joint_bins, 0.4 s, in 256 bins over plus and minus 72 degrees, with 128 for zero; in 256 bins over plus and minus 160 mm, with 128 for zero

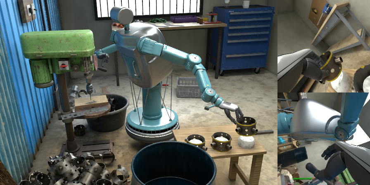R joints -44 38 49 114 -29 96 41, 257 -334 268, 46 73 -51, -30 67 69, 50, tips 15 14 124, 21 79 125, 4 79 126. L joints -43 36 54 72 0 -46 104, -20 841 140, -19 41 -89, 39 -80 -46, 0, tips 16 -39 124, 21 -52 126, 4 -55 125. Torso joints 44. Base. Camera 1139 1700 897, -47 -79 -38, -85 52 -4

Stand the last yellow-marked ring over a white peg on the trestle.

128 128 128 128 128 128 128 132 128 128 128 128 128 128 128 128 128 130 130 128 121 129 131 128 0 128 128 128 128 128 128 128 128 128 128 128 128 128
